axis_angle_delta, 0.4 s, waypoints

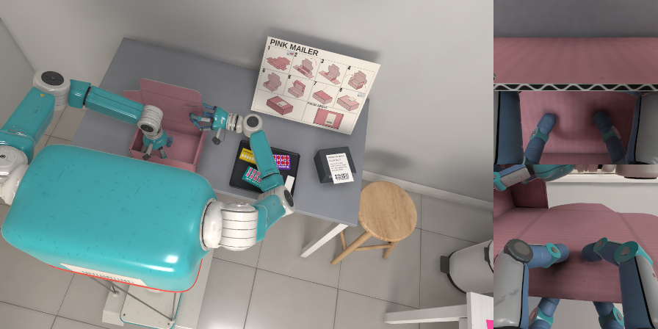R 468 -61 151, 3 100 -8, 71 3 70, 14, tips 0 -18 120, 17 0 120, 0 9 118, -9 0 119. L 368 51 15, 0 -1 -100, -69 72 0, 62, tips 0 37 123, 36 0 123, 0 -39 123, -36 0 123. Base. Camera -205 -261 1256, 43 -2 -90, 18 -98 10

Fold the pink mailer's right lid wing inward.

right position: 0.0 -0.2 0.1; rotation: 0.04 0.94 -0.34 0.1; gripper: 5.3; thumb: 0.0 -2.2 0.3; index: 2.1 0.0 0.3; middle: 0.0 2.8 0.5; ring: -2.8 0.0 0.5
left position: 0.0 0.1 -0.9; rotation: 0.25 0.96 -0.14 0.6; gripper: 6.2; thumb: 0.0 0.0 0.1; index: 0.1 0.0 0.1; middle: 0.0 0.1 0.1; ring: -0.8 0.0 0.2
base: 0.0 0.0 0.0
